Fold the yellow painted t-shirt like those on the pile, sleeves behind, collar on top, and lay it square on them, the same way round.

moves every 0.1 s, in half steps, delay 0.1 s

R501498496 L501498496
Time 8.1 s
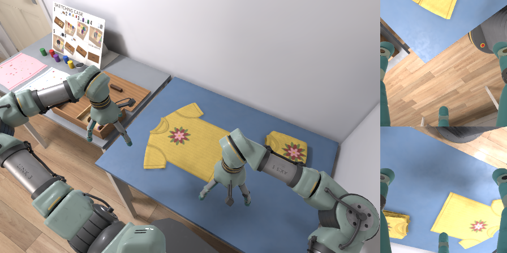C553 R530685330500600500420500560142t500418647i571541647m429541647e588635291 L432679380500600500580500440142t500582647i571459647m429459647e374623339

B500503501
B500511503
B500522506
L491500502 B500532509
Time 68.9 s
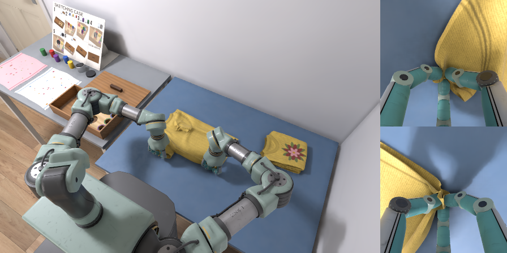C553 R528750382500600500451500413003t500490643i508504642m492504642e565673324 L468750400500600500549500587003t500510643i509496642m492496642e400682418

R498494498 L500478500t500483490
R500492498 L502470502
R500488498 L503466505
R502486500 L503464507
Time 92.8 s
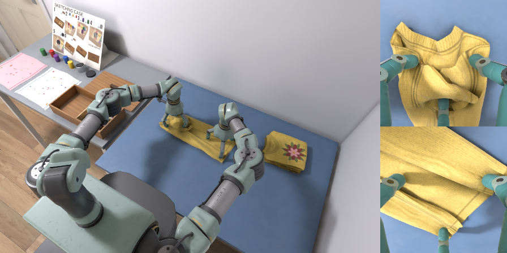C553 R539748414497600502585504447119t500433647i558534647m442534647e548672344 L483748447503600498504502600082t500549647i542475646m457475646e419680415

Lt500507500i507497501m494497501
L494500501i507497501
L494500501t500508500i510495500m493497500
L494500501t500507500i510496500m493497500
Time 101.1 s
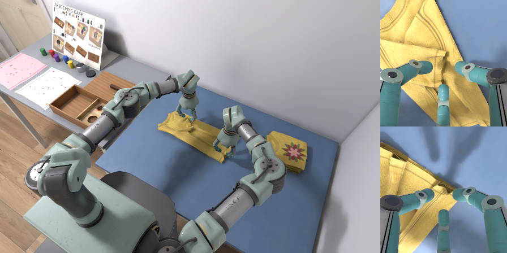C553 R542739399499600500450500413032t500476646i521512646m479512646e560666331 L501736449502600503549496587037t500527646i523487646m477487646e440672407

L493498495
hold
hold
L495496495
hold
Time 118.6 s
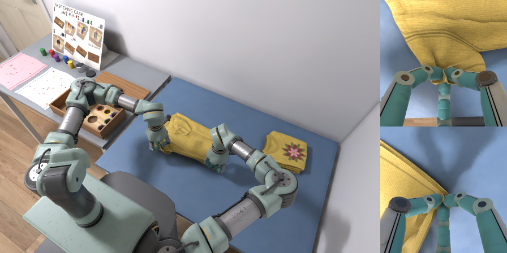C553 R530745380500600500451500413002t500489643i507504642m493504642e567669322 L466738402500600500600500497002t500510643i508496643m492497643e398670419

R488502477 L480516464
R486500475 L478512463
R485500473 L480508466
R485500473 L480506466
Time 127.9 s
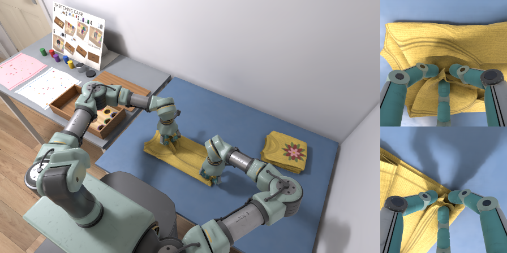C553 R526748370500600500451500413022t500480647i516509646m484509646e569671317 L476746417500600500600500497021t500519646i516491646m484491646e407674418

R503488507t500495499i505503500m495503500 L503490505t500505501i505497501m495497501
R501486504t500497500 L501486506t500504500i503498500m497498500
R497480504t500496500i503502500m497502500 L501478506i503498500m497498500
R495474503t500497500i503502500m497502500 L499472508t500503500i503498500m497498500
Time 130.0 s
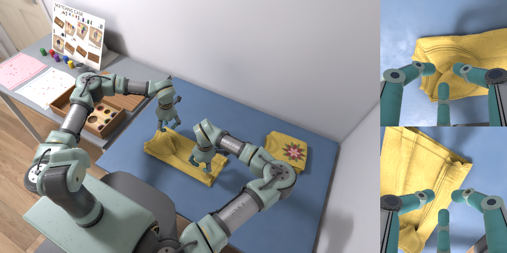C553 R514731376500600500442500419027t500477645i518511645m482511645e563662326 L475731426500600500599500486028t500524646i519489645m481489645e406663418

R437492521500526500500 L493498515500526500500
R432492524500528500500 L493498517500528500500
R430492524500530500500 L493498517500530500500
R430494526502530500500 L493500517500532500500
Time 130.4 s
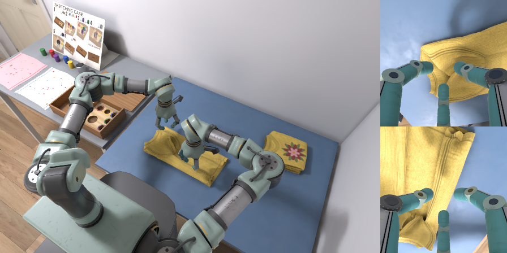C553 R503730380500600499429500429035t500475647i522513647m478513646e556663335 L474731429500600500595500470035t500526647i522487647m478487647e405662418

R428496527502532500500 L493500515500534500500
R427496529500532500500 L493500513502534500500
R427496531500532500500 L494500511502534500500
R427496531500532500500 L494502509500534500500
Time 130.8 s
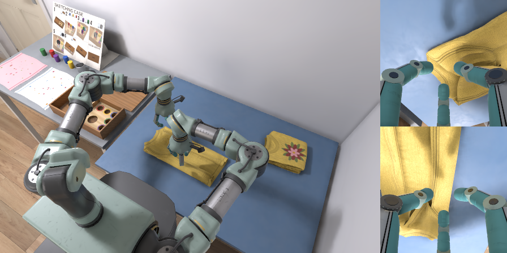C553 R491729385500600500417500444035t500475647i522513647m478513646e547665344 L473731433500600500587500451035t500526647i522487647m478487647e405662418

R427498529502532500500 L495502507500534500500e502510500
R429500531502532500500 L495502507500528500500
R431502532502534500500 L493504505500522500500
R433506530500534500500 L495504503500518500500
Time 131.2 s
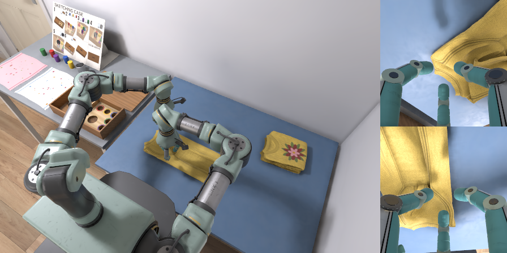C553 R478729391500600500408500462035t500475647i522513647m478513646e536667352 L472732434500600500575500434035t500526647i522487647m478487647e404662418

R436510529500532500500 L496508501500516500500
R440516529500530500500 L496510501500516500500
R444518528502530500500 L496512501502514500500
R446520527502528500500 L498512500502514500500
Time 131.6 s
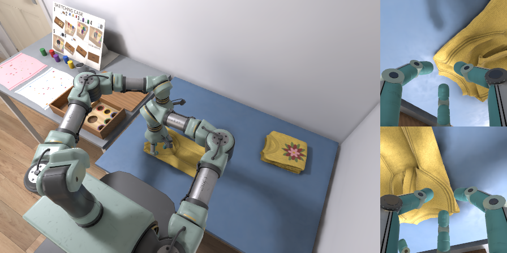C553 R466731397501600499402500482035t500475647i522513647m478513646e524669358 L471734436500600500568500426035t500526647i522487647m478487647e404663418

R450518525502526500500 L498512500500512500500
R455518522502522500500 L498510498500510500500
R460518519500520500500 L498508500500510500500
R466514516500518500500 L500508498500510500500
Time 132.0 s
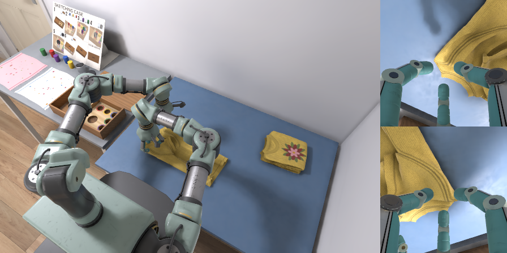C553 R457735402500600499400500498035t500475647i522513647m478513646e514673362 L471736436500600500562500421035t500526647i522487647m478487647e403664419

R473512513502516500500 L500506498500508500500
R482506507502510500500
R491502502
L501498496
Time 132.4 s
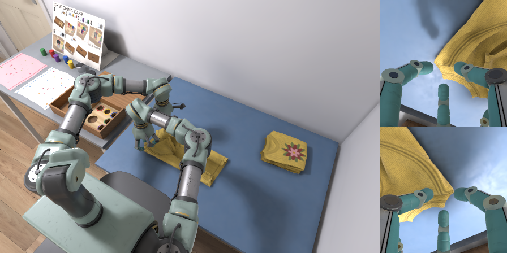C553 R451738405501600500400501508035t500475647i522513647m478513646e507676363 L471738436500600500558500418035t500526647i522487647m478487647e403665419

hold
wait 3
R503496496
L503496496
hold
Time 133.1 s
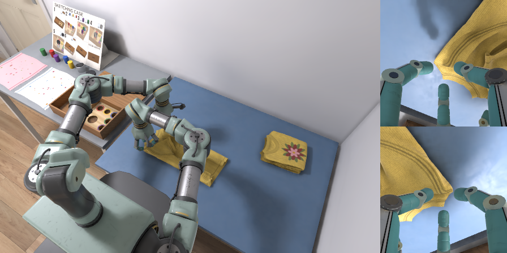C553 R451738405500600500400500508035t500475647i522513647m478513646e507676363 L471738436500600500558500418035t500526647i522487647m478487647e403665419

hold
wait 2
R501502496 L498502498
R500508498 L498508498
R502516498 L498516498
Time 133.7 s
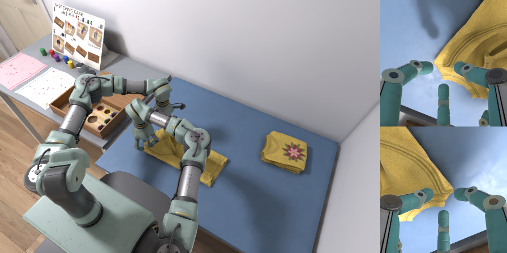C553 R451738405500600500400500508035t500475647i522513647m478513646e507676363 L471738436500600500558500418035t500526647i522487647m478487647e404665419

R502518498 L498518498
R500520498 L498520498
R500522498 L498522498
R500522498 L498522498
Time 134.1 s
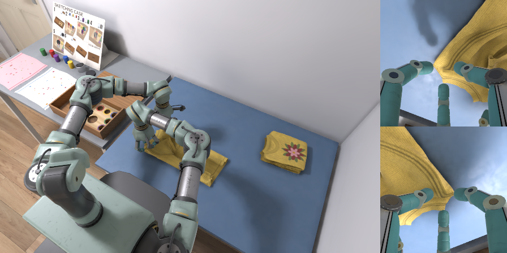C553 R451742406500600500400500508035t500475647i522513647m478513646e507678363 L470742436500600500558500418035t500526647i522487647m478487647e404667419

R500522498 L498522498
R500518500 L498516498
R500514498 L500512498
L500506498
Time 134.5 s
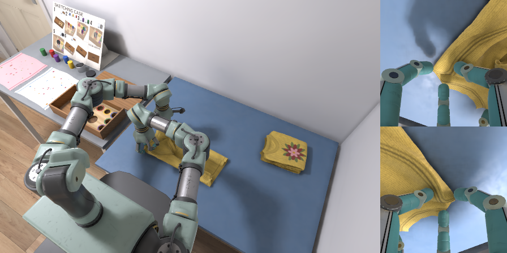C553 R451746406500600500400500508035t500475647i522513647m478513646e506681363 L470746436500600500558500418035t500526647i522487647m478487647e404670419

hold
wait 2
R500498498
R500500498 L501500496
L501502496
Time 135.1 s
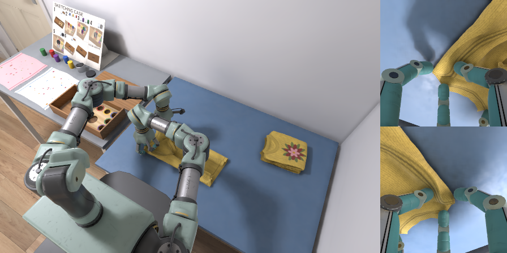C553 R451747406500600500400500508035t500475647i522513647m478513646e506682363 L470747436500600500558500418035t500526647i522487647m478487647e404671419

L501504496
R501500496 L500504498
L498504498
L498504498
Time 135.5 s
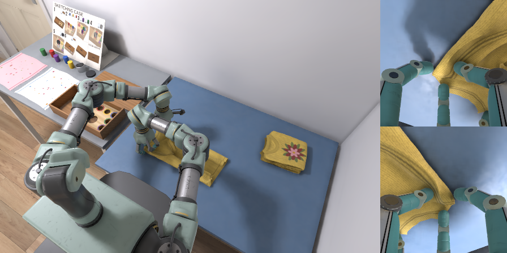C553 R451748406500600500400500508035t500475647i522513647m478513646e506682363 L470748436500600500558500418035t500525647i522487647m478487647e404671419

R502500498 L498504498
L500504498
hold
R500500498
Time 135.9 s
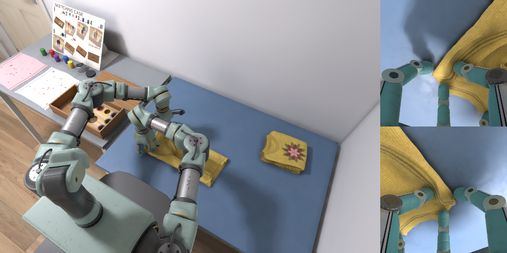C553 R451748406500600500400501508035t500475647i522513647m478513646e506682363 L470749436501600500558500418035t500525646i522487647m478487647e404672419

Lt500501501
R500502498t500499500
hold
hold
Lt500502501
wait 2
Rt500502500i496498499m504498499 Lt500498499i496502498m504502498
Rt500509497i488493495m512493495 Lt500493497i491506496m510506496
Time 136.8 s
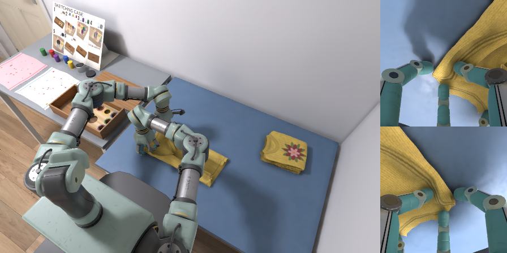C553 R451748406501600500400501508034t500475646i522513646m478513646e506682363 L470749436501600500558499418034t500525646i522487646m478487647e404672419

R500500498502500502500t500515494i481489491m519489491 L499502496t500489496i486508494m515508494
Rt500514495i484490492 Lt500488496i486508494m514508493
R500500498t500506498i493496497m506496497 L499500496t500493498i491505496m509505496
Rt500500502i500500502m500501502 L498500498t500498500i499501500m501501500
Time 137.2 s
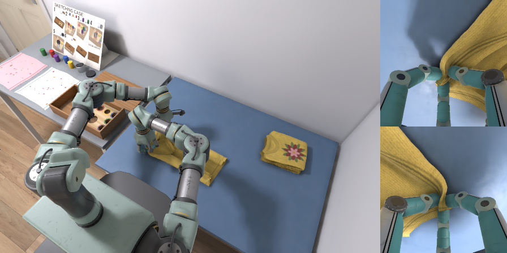C553 R451749406500600500400500508005t500487642i508504641m492504640e507683363 L470749436500600500558500418006t500514642i509495641m492495641e404672419

R501500496t500498502i502502503m498502503 L500500498t500501502i502499503m498499503
Rt500498502i503502503m497502503 L500502498t500502502i504498503m497498503
Rm497502502 Lt500503502i504497503m496497503
R502502498t500498502i503501502m497502502 Lt500503502i503498502
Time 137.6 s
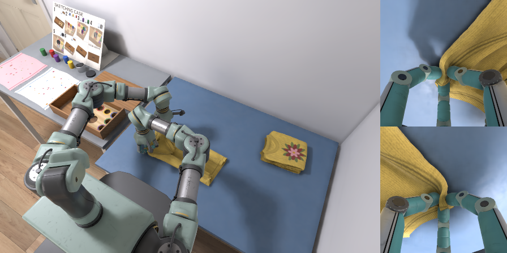C553 R451749406500600500400500508010t500486644i511506644m489506644e507683363 L470749436500600500558500418010t500514643i511494643m489494643e404672419

Rt500497502 Li503498502m497498502
Ri502501501m498501501 Lt500504502
hold
Rm499501501 Lt500504502m498499501
Rt500496502i501501501m498501501 Li501499500m497498501
Rt500494502i503502501m497502501 L499504496t500505503i503499501m496498502
Rt500493502i505503501m495502501 Lt500507503i504498501m495497502
Rt500492502m495503501 Lm494497502
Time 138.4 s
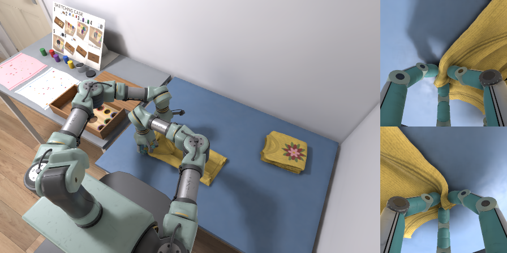C553 R451749406500600500400500508015t500486644i514508646m486508645e507683363 L470749436500600500558500418016t500515644i515491646m487492645e404672419

Rt500492502i503502500 L501504496t500508503m494496502
Rt500492503m496502501 Lt500509503m494496502
Rt500498502i496498499m502499500 Lt500507503i499500500m496497502
R502500498t500504500i490494496m508495497 L499504496m496498502
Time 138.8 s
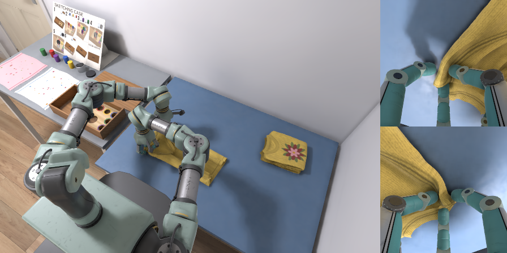C553 R451749406500600500400500508024t500482645i518511646m482510646e507683363 L470749436500600500558500418022t500518645i518490647m484491646e404672419

Rt500509497i484491492m515492493 L499502494t500502502i496502499m501501500
R502502498t500510496i485492492m515492492 Lt500498500i493504497m506503498
Rt500505498i494496497m506496497 Lt500495498i490506495m509505496
R500500498t500501500i498499500m501499500 L499504496t500498499i494503497m506503497
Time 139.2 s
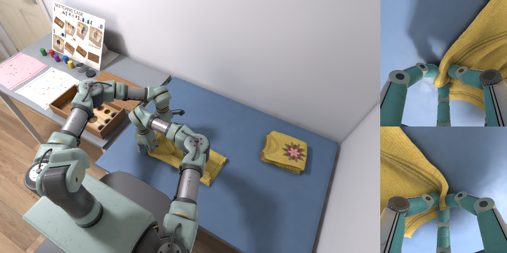C553 R452749406500600500400500508005t500488643i508505642m491505642e507683363 L470749436500600500558500418015t500516645i513492645m487492645e404672419

R500500498500500500500t500499501i501501501m499501501 Lt500500501i499501500m501501500
Rt500498502i502501502m498501502 Lt500502502i502499502m498499502
Rt500498502i503501502m498502502 Lt500503502i503498502m497498502
R500502498t500497502i503501502m497502502
Ri502501501 Lm498499501
R500502498t500496502i503502501m497501501 L498504498t500503502i502499501m498499501
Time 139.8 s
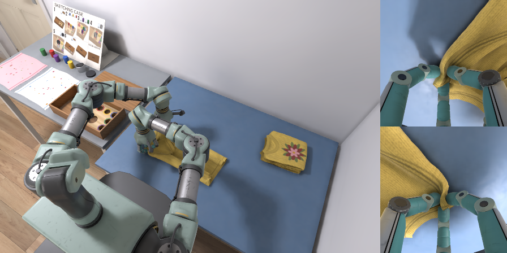C553 R451749406500600500400500508010t500487644i511506645m488507645e506683363 L470749436500600500558500418012t500514644i513493645m488493645e404672419

Rt500498501i500500501m500499500 Lt500502501i499501500m501500500
R502500500t500501500i495497498m505497498 Lt500495498i491506495m509505495
Rt500505498i490494495m509495495 L499504496t500489495i483510490m516509491
Rt500505498i490494494m509495495 Lt500488494i483510489m516509490
Rt500509496i487492492m513493493 Lt500484491i477512483m520511485
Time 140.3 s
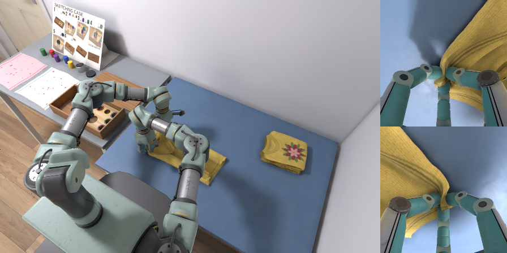C553 R452749407500600500400500509005t500489644i509505644m491505643e506683363 L470749436500600500558500418004t500511643i510496644m493496642e404672419

R500502498t500512494i484491489m516491490 Lt500484491m520511485
L498502498
Li477512484
Rt500517490i477487482m522487483 L498504498t500483490i476513482m521512484
R500500498t500518489i476486481m523486482 Li475513481m522512483
Rt500519489i475486480m524486481
L497502495
R500502500
Ri475485480 L497504495
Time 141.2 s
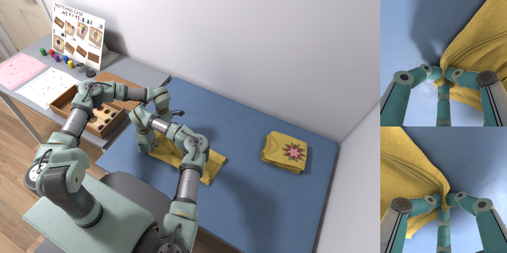C553 R452749407500600500400500509003t500490644i508505644m492505644e506683363 L470749436500600500558500418003t500510643i510495644m493496642e403672419

R500500500 Li475514481
R500500498
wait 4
R503494496 L501496496
R505486495 L501488494
R507478495 L505480493
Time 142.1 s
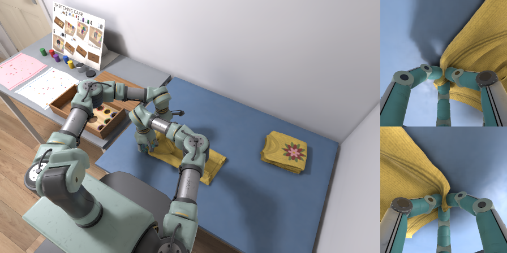C553 R452749407500600500400500508003t500491644i508505644m492505644e506683363 L470749435500600500558500418003t500510643i510495644m493496642e403672419

R509472494 L508472491
R512468492502500502500 L510466490
R512466490 L510464490
R514466488 L514464490
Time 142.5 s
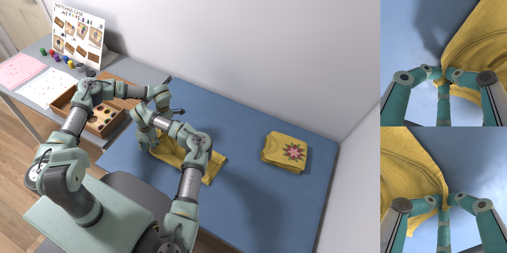C553 R453744406499600501400499508003t500491644i508505644m492505644e509680363 L471745434500600500558500418003t500510643i510496644m494497642e404670419

R516466489 L516464489500500502500
R519464487502500502500 L517464487
R521462486 L519462487
R524460482 L521458486
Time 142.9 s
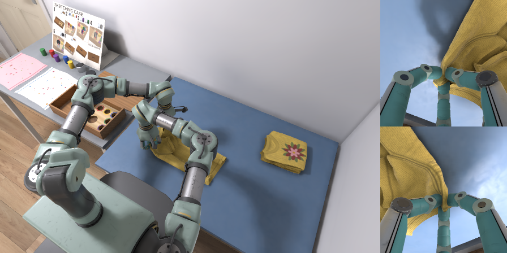C553 R456739405498600501400498508003t500491644i508505644m492505644e513677362 L474739433499600500558500418003t500510643i510496644m494497642e406666418

R526458480502500500500 L526458482
R530458479 L528458481
R532458480504500503500 L531458477
R537458478 L535460476
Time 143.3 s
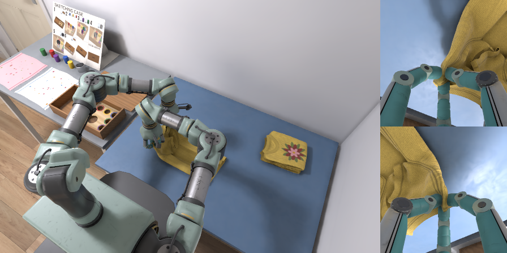C553 R461732402498600502400498508003t500491644i508505644m492505644e519672360 L478732430499600500558500418003t500510643i510496644m494497642e409662418

R537460476504500503500 L537460476
R539462475 L539464475
R542466473502500502500 L539464475
R544466472502500502500 L542464473500500498500
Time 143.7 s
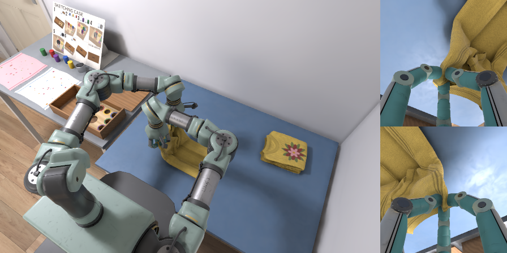C553 R468725398496600504400496508003t500491644i508505644m492505644e527668357 L485726426499600500558500418003t500510643i510496644m494497642e415658416

R546466470504500503500 L544466472
R549468468504500503500 L546468470
R549472468504500503500 L546472470
R548478470504500503500 L546476472498500498500
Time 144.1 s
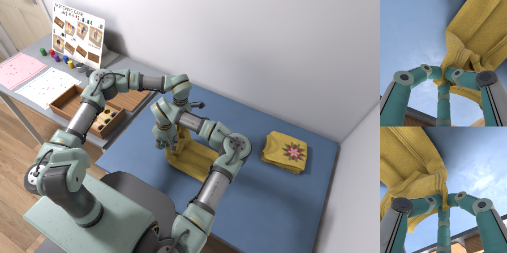C553 R476720393494600506401494508003t500491644i508505644m492505644e536666352 L493720422500600500558500418003t500510643i510496644m494497642e422655413

R546484472504500503500 L544484472
R544494472502500502500 L542494473
R542502473 L539502475
R540510473 L537510474
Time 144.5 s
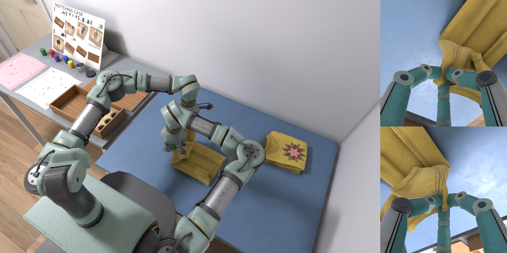C553 R484717389493599508401492508003t500491644i508505644m492505644e545665345 L501718417501600499558499418003t500510643i510496644m494497642e429653411

R539516475 L537516476500500498500
R537520476 L535520476
R537524476 L533524478
R533526478 L530526479498500498500
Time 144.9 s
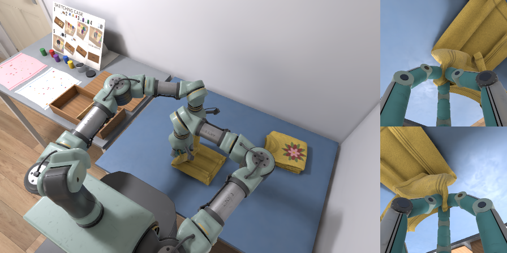C553 R492721384493599508401492508003t500491644i508505644m492505644e552667340 L508721413501600499558498418003t500510643i510496644m494497642e436656408

R533528478 L530528481
R530528481 L528526481
R528526483 L526526482
R526524482 L521526484
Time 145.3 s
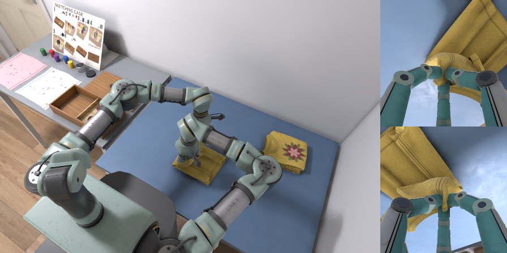C553 R498726381493599508401492508003t500491644i508505644m492505644e557670335 L513726410502600498558497418002t500510643i510496644m494497642e441659406

R521524484 L521526486
R521524486 L519526485
R519526487500500498500 L519524485
R519526487 L517524487
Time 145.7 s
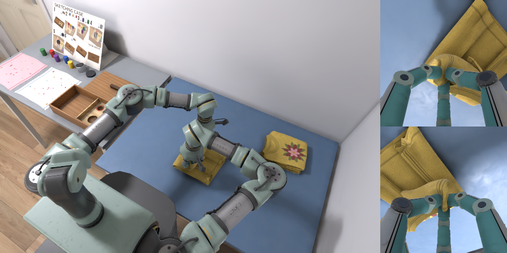C553 R502731378493599508401492508003t500491644i508505644m492505644e561674330 L518732408502600498558497418002t500510643i510496644m494497642e446663403

R517524487 L515524486
R514524488 L512524490
R514524490 L512522490
R512524492 L510522492
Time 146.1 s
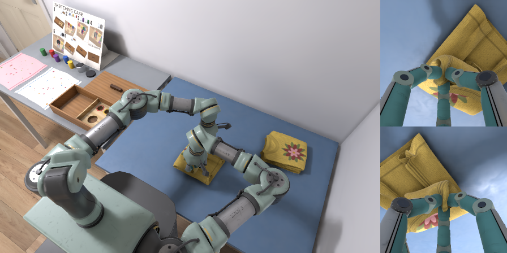C553 R506736376493599508401493508003t500491644i508505644m492505644e563676327 L521736406502600498558497418002t500510643i510496644m494497642e449666401

R510520492498500498500 L508522491
R508518491 L507520493
R507518493 L507518493
R505516495 L505516495
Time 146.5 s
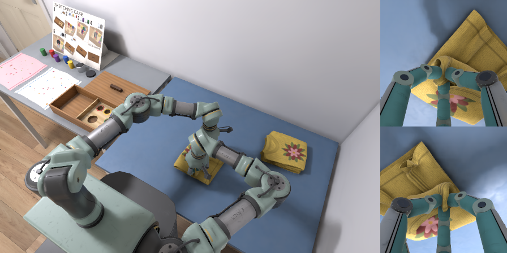C553 R508740375494600507401493508003t500491644i508505644m492505644e564679325 L523741404502600498558497418002t500510643i510495644m494497642e452670399

R505514495 L503514494
L501508496
hold
hold
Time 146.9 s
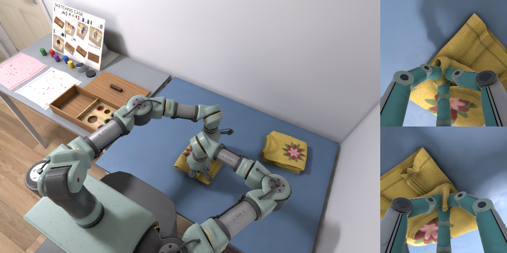C553 R509743374494600507401493508003t500491644i508505644m492505644e565681324 L524743404502600498558497418002t500510643i510495644m494497642e453672398

hold
R498498500
hold
R496500501 L494496501
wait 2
L496498499
